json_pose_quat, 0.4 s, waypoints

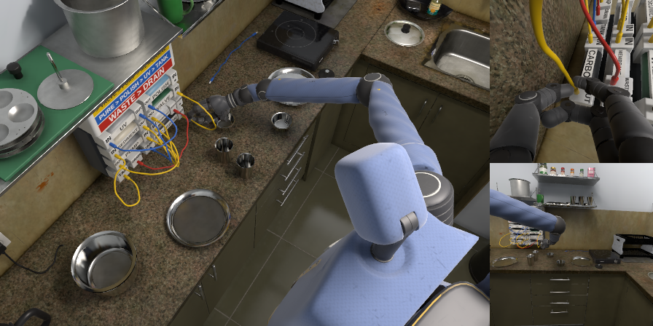R 1010 -214 126, 48 79 -38, 22 30 93, 0, tips 0 -7 170, 15 11 175, -15 -25 119. Base. Camera 9 381 1502, 41 -37 -83, -67 -75 0
{"arm": {"position": [1.010, -0.214, 0.126], "rotation": [0.139, 0.236, 0.795, 0.541], "gripper": 0.000, "thumb": [0.000, -0.007, 0.170], "index": [0.015, 0.011, 0.175], "middle": [-0.015, -0.025, 0.119]}, "base": [0.000, 0.000, 0.000]}

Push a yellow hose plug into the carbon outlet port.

{"arm": {"position": [1.025, -0.210, 0.126], "thumb": [0.000, -0.002, 0.168], "index": [0.015, -0.001, 0.169], "middle": [-0.015, -0.026, 0.119]}}
